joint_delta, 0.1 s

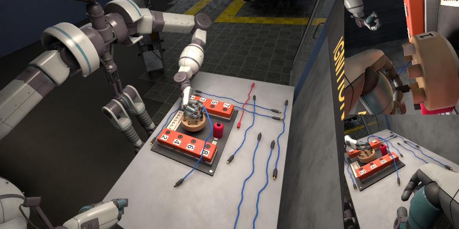R joints 18 82 -11 86 123 -87 -29, 462 -571 247, -49 34 -80, 74 64 -18, 6, tips 24 39 133, 26 77 135, 8 54 93. L joints 77 50 -111 128 -42 -41 37, 549 3 141, 93 -13 -35, 8 98 -17, 0, tips 20 -45 132, 27 -73 136, 8 -56 78. Torso joints 563. Base. Camera 800 -596 807, -43 57 -70, 87 48 -14

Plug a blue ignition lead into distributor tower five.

R504500501501500499502499t500500500i500500500m500500500 L490499501490486504506500t508472482i507528480m500500500 T499 B500500500
